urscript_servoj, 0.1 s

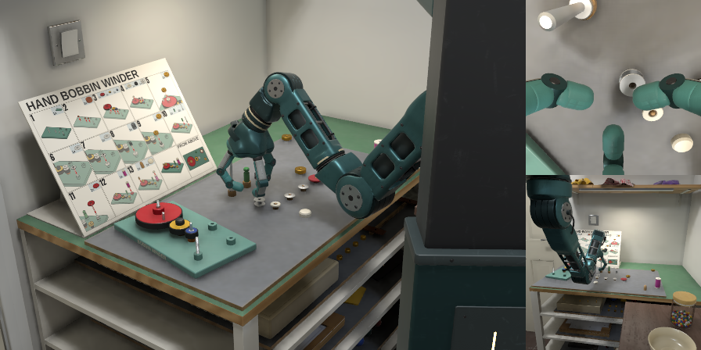R joints -49 29 105 23 -100 155, 354 376 45, 0 -1 -100, -9 -100 1, 35, tips 0 -26 136, 22 13 136, -22 13 136. Torso joints 613. Base. Camera -954 266 664, 91 6 -40, 6 -100 -2
servoj([-0.8522, 0.5105, 1.8407, 0.3931, -1.7469, 2.7047])
rq_move(194)
set_thumb([0.000, -0.026, 0.136])
set_index([0.022, 0.013, 0.136])
set_middle([-0.022, 0.013, 0.136])
set_torso([0.613])
set_base([0.000, 0.000, 0.0000])

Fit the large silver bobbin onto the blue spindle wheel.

servoj([-0.8238, 0.4719, 1.8472, 0.3615, -1.7042, 2.7268])
set_thumb([0.000, -0.026, 0.137])
set_index([0.023, 0.013, 0.136])
set_middle([-0.023, 0.013, 0.136])
set_base([0.000, 0.000, -0.0003])
